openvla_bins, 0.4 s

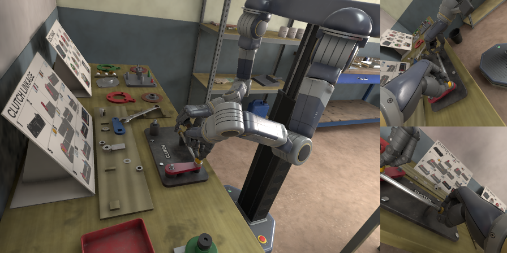R -36 18 899, -61 76 24, -72 -39 -58, 13, tips 15 27 124, 15 67 125, 7 43 74, -10 40 66, -22 39 59. L 32 94 744, -16 83 53, 34 55 -76, 0, tips 15 -41 123, 24 -55 126, 6 -53 122, -10 -41 60, -22 -41 54. Base. Camera 527, 15 -85 -51

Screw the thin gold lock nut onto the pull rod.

128 128 128 125 123 135 16 128 132 128 128 125 128 128 128 128 128 128 128 128 128 128 128 128 128 128 128 128 1 128 128 128 128 128 128 128 128 128 128 128 128 128 128 128 128 128 128
